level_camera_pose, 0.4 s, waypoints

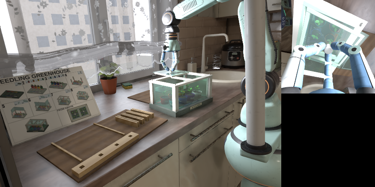R 153 172 1019, -3 100 -2, -48 0 88, 16, tips 0 -15 146, 13 8 145, -15 9 145. Base. Camera 397, -2 28 96, 100 7 0
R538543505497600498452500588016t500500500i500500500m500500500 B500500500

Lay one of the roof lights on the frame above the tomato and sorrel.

R540547503497600497448501586001t500511495i488493493m513493493
